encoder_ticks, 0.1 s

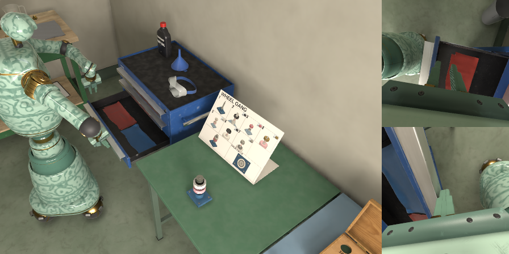R joints 60 65 -118 125 27 -67 26, 289 -291 732, 34 -1 -94, -94 1 -34, 0. L joints 70 22 -89 107 108 -129 40, 381 96 854, 0 25 -97, 100 -2 0, 22. Torso joints 334. Base. Camera -27 -1598 2050, 42 60 -68, 82 -57 0
2727,2786,703,3475,2351,1286,2341,0,2841,2295,1036,3264,3279,579,2509,22,334,0,0,2048

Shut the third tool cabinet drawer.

2714,2747,736,3418,2264,1292,2385,0,2839,2295,1037,3261,3278,580,2506,22,334,0,0,2048
